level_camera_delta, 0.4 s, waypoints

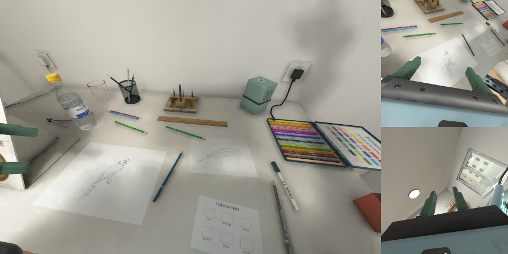R 258 -288 169, -77 -56 -32, -64 63 45, 40. L -345 211 164, 63 65 42, 60 -6 -80, 110. Base. Camera 368, 0 68 73, 100 0 0

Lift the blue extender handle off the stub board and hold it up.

R448508632455500532500 L500500500500500500500 B500500500
